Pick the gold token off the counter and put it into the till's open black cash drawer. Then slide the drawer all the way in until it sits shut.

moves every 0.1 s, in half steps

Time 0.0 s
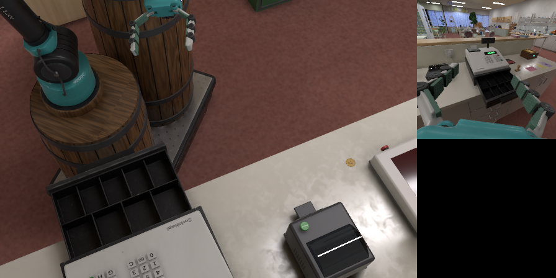C562 R473718424500516401402517503116

R500498500500500500497
R510504499501498501500
R527512496504494504492
R550520490508488506500
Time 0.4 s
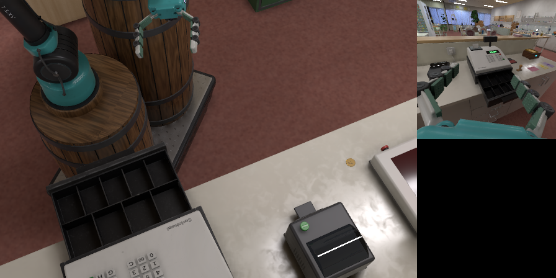C562 R478720423503518402401515500112

R567528485511484509485
R579536484515480510500
R589540482517478511493
R593540481518476513500
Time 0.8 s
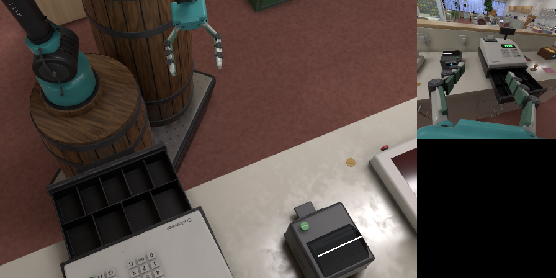C562 R496729419514529405401508487094

R595542479518476513492
R593542481518476513500
R593542481518476513491
R593542481518476513500
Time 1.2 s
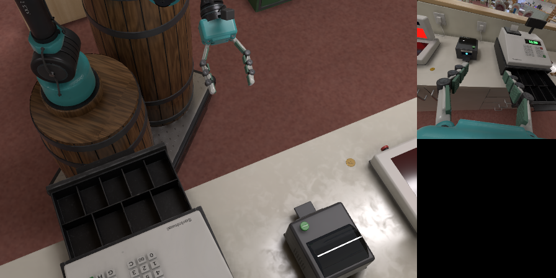C562 R517738414526543414404500471080

R593542481518476510491
R593540484518474510500
R592540482518474513492
R592540482518476513500
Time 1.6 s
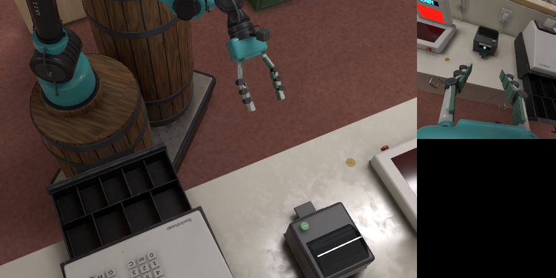C562 R537748410535557426411496455066

R593542481517476511492
R592540482517476511500
R591540481518476513492
R591540481518476513500
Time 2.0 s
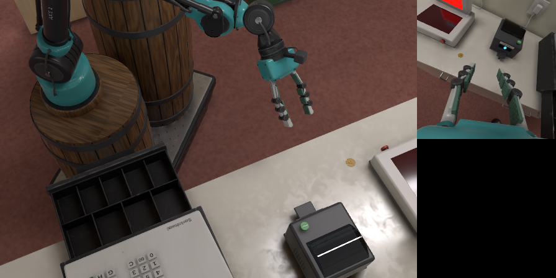C562 R558758405540570441420494440053

R592540482517476511492
R592540482517476511500
R592540482520476511491
R591542481520476511500
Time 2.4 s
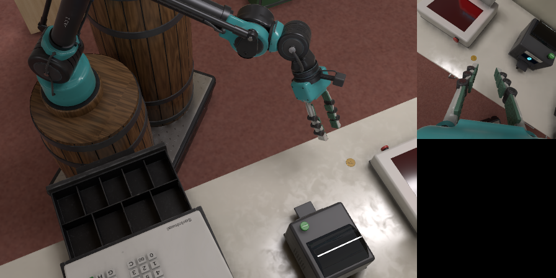C562 R579768401542581458433496426038

R586546482517476511495
R578556482515480510500
R565568484513484507500
R545572486507490504500
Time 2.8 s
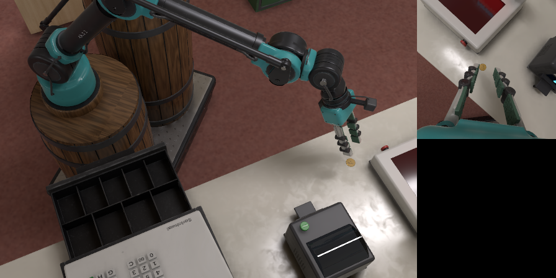C562 R595782397540587472443500418036

R527566490
R513550496
R507534499
R503518500
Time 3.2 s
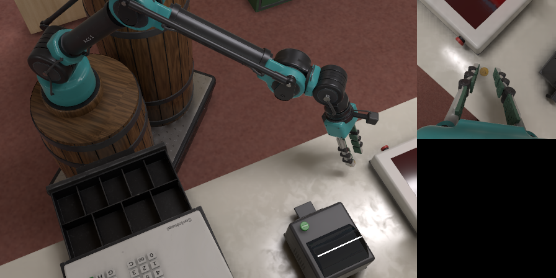C562 R598793395540588473444500417036

hold
hold
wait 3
R497494503
hold
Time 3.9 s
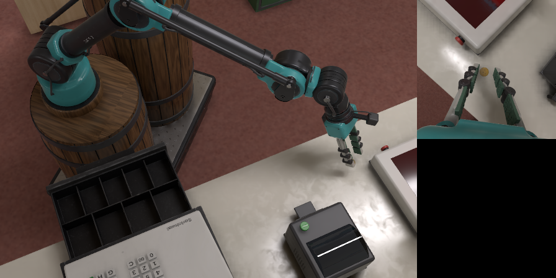C562 R598793395540588473444500417036

hold
hold
R499496501
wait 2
R503504500
R507512499
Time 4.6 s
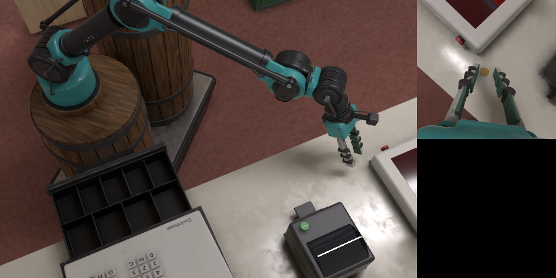C562 R599794395540588473444500417036

R507516499
R506518500
R503516500
R501514501
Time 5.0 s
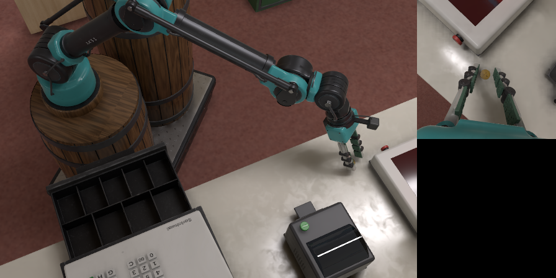C562 R600798395540588473444500417036

R500516500
R499516501
R499508501
R499506501500500500490
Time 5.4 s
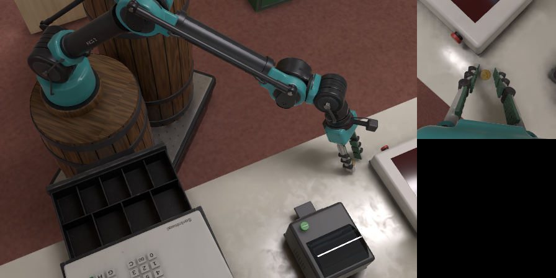C562 R600800395541587473444500417036

R499506501500500500490
R499506501500500500490
hold
R499506501501500501490
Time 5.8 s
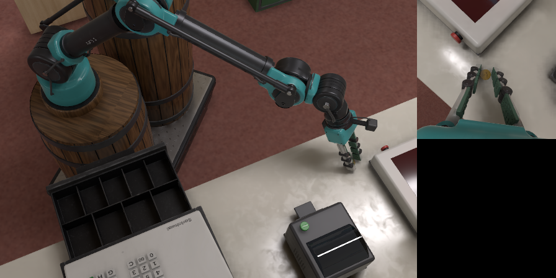C562 R600800395541587472444500417026

R499506501501500501495
hold
hold
hold
hold
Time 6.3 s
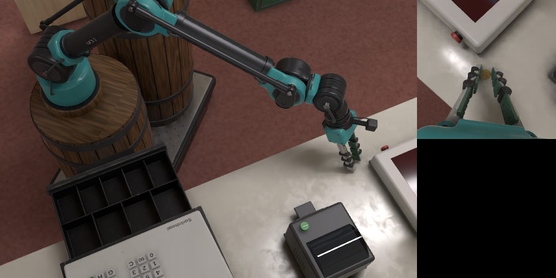C562 R600800395541587473444500417025

R496486504
R487466504
R465448501500502500500
R439442492500506500500
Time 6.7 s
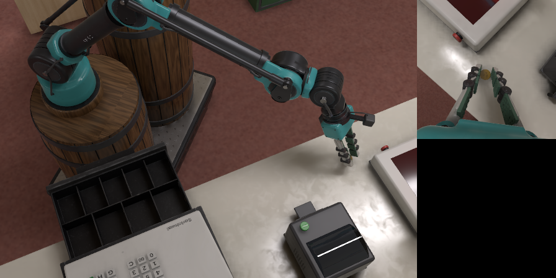C562 R595792395540587472443500418025

R420454481501508501500
R405470472501510501500
R400476470501510501500
R400476470501510501500
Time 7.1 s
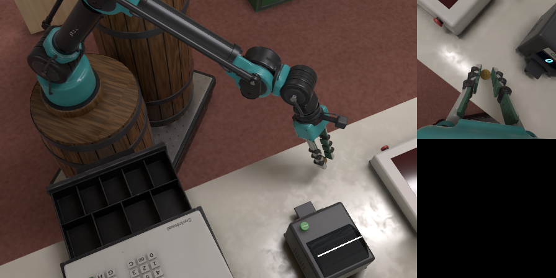C562 R574786389538588471437501422025

R400476467501512501500
R400478470500512503500
R400478470500510503500
R400476470501510501500
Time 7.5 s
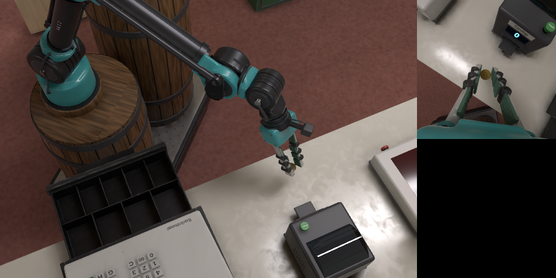C562 R552781381535588468431501427025

R400476470501510501500
R400476470500510503500
R401478468500512503500
R401478468500512503500
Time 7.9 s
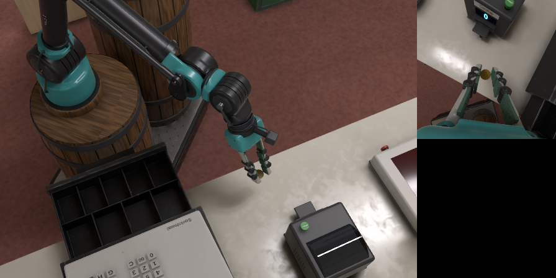C562 R530777374531589467426501433025

R400476470501510501500
R401476471501510501500
R401478471500512503500
R400480470500512503500
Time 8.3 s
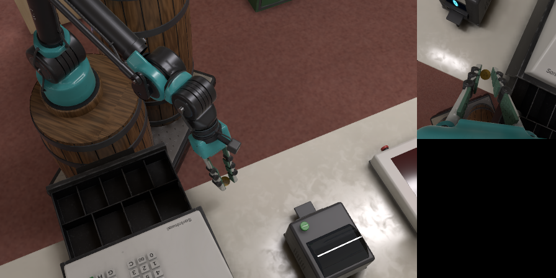C562 R508772367528590465420501439025

R398484471500514503500
R397488472500518503500
R398496474501522501500
R404506477503526503500
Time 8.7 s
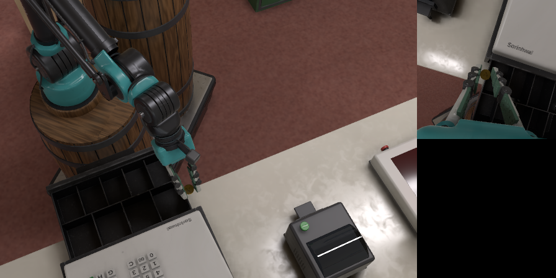C562 R486771361522590463413502451025

R427524482501522504500
R452540488500514503500
R476540496
R492528500
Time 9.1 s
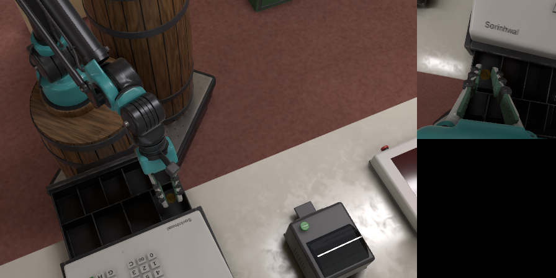C562 R477779359518591462409501459025

R499514501
hold
hold
hold
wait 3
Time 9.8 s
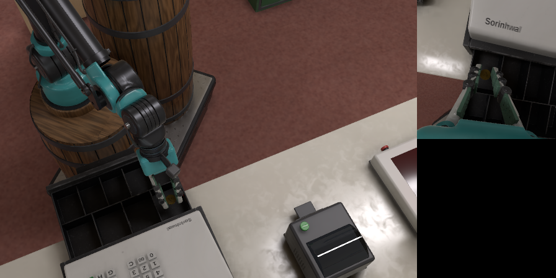C562 R477781359518591462409500459025

R499516501
R499534501
R500544503
R500548503500500503500
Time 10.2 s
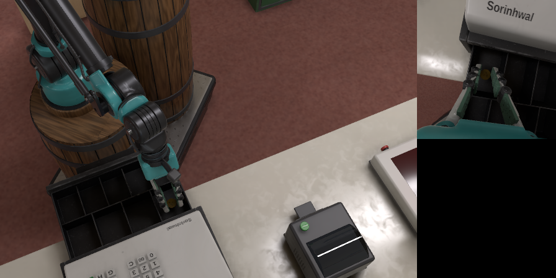C562 R477789359517591462409500459025

R499540501
R499526501500500500506
R497510503
R499500501
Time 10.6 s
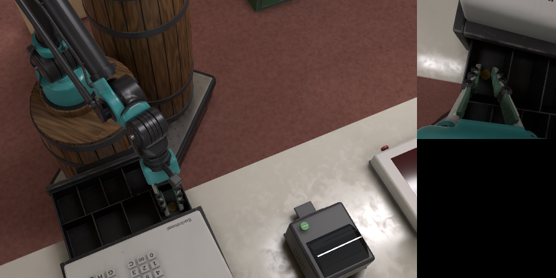C562 R477794359517591461409500459029

hold
hold
hold
R500474503
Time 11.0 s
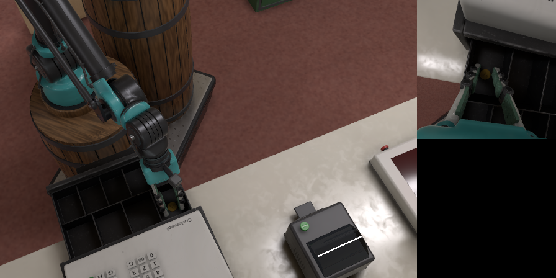C562 R477794359517591462409500459031

R500448503
R496422504
R490410510
R470424535500502500500
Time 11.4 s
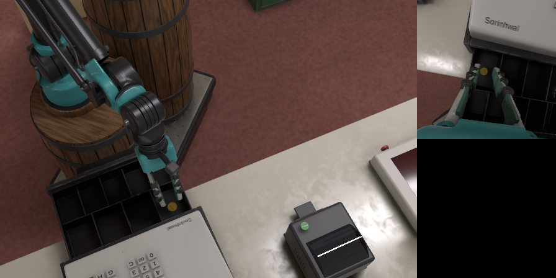C562 R475777361517591462409500459031

R450450560501502501500
R436476574
R430492580501502501500
R430500583
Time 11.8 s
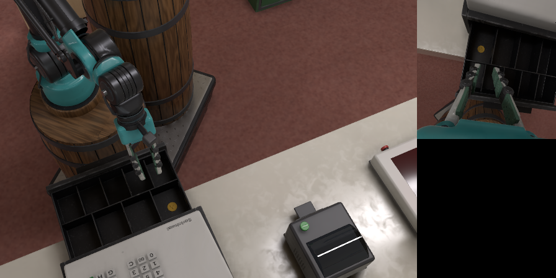C562 R461773377515592463408499461031

R432502582503502500500
R430502580
R430502580504502501500
R433506580
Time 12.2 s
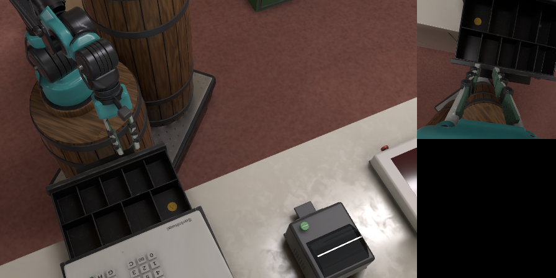C562 R446773395515592465408500462031

R437516576503502503500
R453544555
R473566527
R496558496
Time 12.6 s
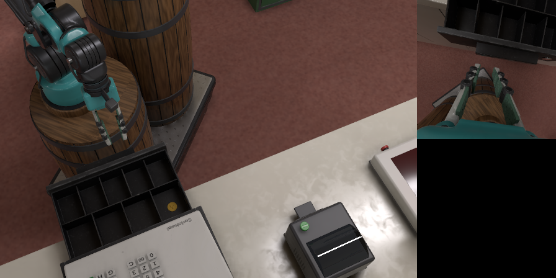C562 R437784404514593465407500462031

R512538472
R517516463
R517502463
R519498459
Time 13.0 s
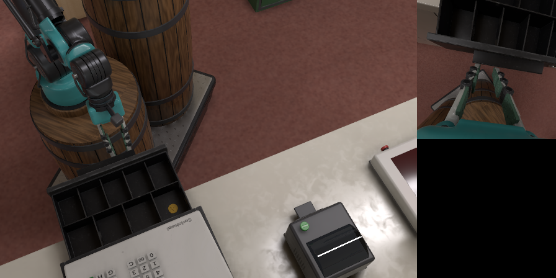C562 R440788396514593465407500462031

R523498449499502499500
R529498438496502499500
R532498432496500499500
R533498428
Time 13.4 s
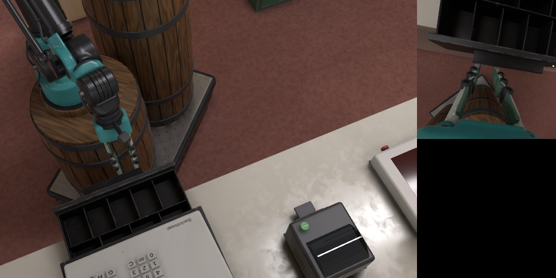C562 R447788382514592464407500463031

R532498430496500499500
R532498430
R532498430496500499500
R533498428
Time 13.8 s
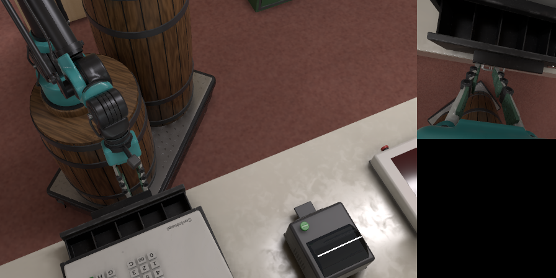C562 R454788366515591462407500462031

R529498432496500499500
R524498442
R520498455
R514496469
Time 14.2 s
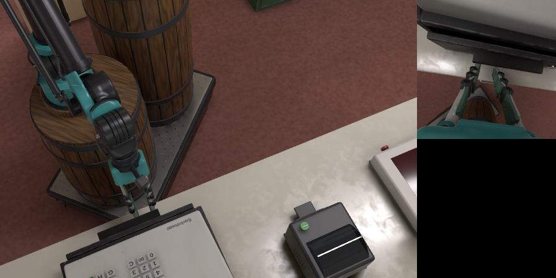C562 R459788354515591461407499462031

R509496480497500497500
hold
hold
R494492514497502500504
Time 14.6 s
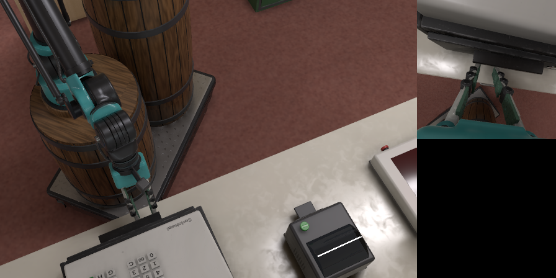C562 R460788353516590461408500462031

R486484534497502500521
R477466554
R473448561500500500540
R474438559
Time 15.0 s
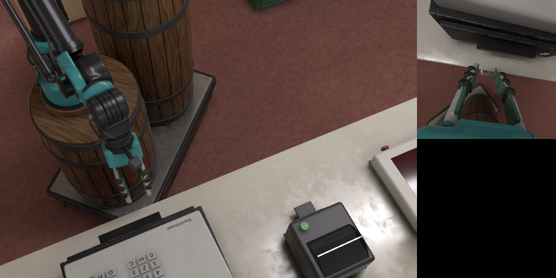C562 R455780365516590460407499462044

R478436549500500500540
R484446538500500500530
R490462527
R494480514
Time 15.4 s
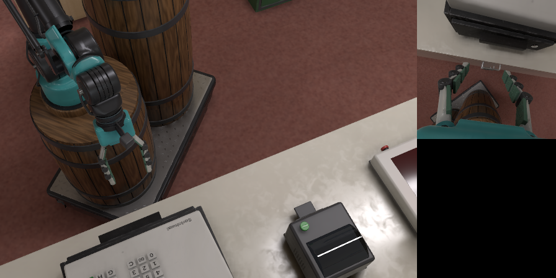C562 R451770372516590460407499462080

hold
hold
hold
hold
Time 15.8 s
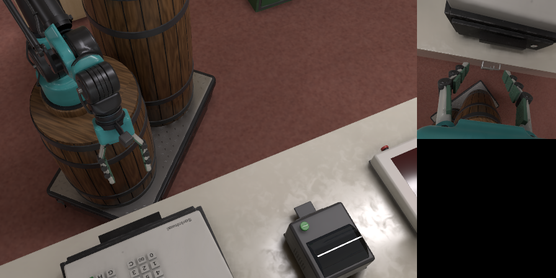C562 R451769372516590460407499462080

hold
hold
R501498501
hold
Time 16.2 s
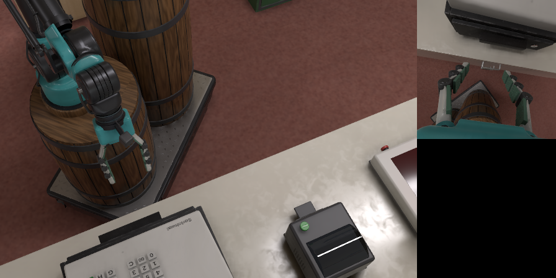C562 R451770372516590460407499462080

hold
R500498500
hold
hold
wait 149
done
